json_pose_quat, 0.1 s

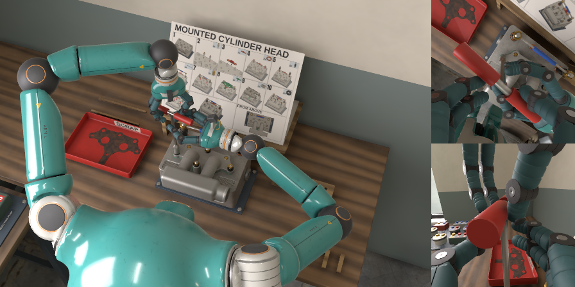R 447 89 298, 11 99 1, 99 -11 0, 22, tips 0 -20 145, 12 19 147, -12 19 146. L 445 94 340, 0 0 -100, 45 -89 0, 40, tips 0 30 146, 12 -30 147, -12 -26 146. Base. Camera -427 -299 1531, 55 17 -82, 27 -96 -2
{"right": {"position": [0.447, 0.089, 0.298], "rotation": [0.474, -0.523, -0.471, -0.530], "gripper": 0.022, "thumb": [0.000, -0.020, 0.145], "index": [0.012, 0.019, 0.147], "middle": [-0.012, 0.019, 0.146]}, "left": {"position": [0.445, 0.094, 0.340], "rotation": [0.001, 0.973, 0.231, 0.001], "gripper": 0.040, "thumb": [0.000, 0.030, 0.146], "index": [0.012, -0.030, 0.147], "middle": [-0.012, -0.026, 0.146]}, "base": [0.000, 0.000, 0.000]}

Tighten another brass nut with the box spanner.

{"right": {"position": [0.447, 0.090, 0.297], "rotation": [0.475, -0.523, -0.470, -0.529], "thumb": [0.000, -0.019, 0.145]}, "left": {"position": [0.445, 0.096, 0.341], "rotation": [-0.001, 0.998, 0.066, 0.002], "gripper": 0.026, "thumb": [0.000, 0.020, 0.143], "index": [0.012, -0.023, 0.145], "middle": [-0.012, -0.021, 0.145]}}
